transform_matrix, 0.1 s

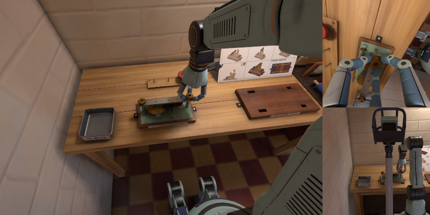R 399 35 114, 0 0 -100, -97 23 0, 26, tips 0 -21 147, 16 11 147, -19 10 146. Base. Camera 52 200 575, 55 -8 -83, -14 -99 0
matrix: -0.233 -0.973 0.002 0.399 -0.973 0.233 0.005 0.035 -0.005 -0.001 -1.000 0.114; gripper: 0.026; thumb: 0.000 -0.021 0.147; index: 0.016 0.011 0.147; middle: -0.019 0.010 0.146
base: 0.000 0.000 0.000

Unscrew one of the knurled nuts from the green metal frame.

matrix: -0.178 -0.984 0.002 0.399 -0.984 0.178 0.005 0.035 -0.006 -0.001 -1.000 0.114; gripper: 0.031; thumb: 0.000 -0.024 0.147; index: 0.019 0.012 0.146; middle: -0.021 0.011 0.146
